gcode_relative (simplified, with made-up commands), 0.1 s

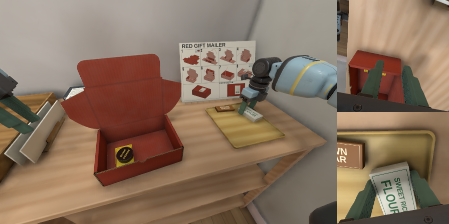R 603 -505 870, 0 1 -100, 21 -98 -1, 53. L 519 247 1042, 3 -25 -97, 100 8 1, 30. Base. Head -14 39. Camera 217 -21 1259, 75 -19 -63, -25 -97 0

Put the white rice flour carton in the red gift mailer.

T1 G91 G1 X-3.9 Y14.3 Z16.0 A0.0 B0.1 C2.2 S51.5
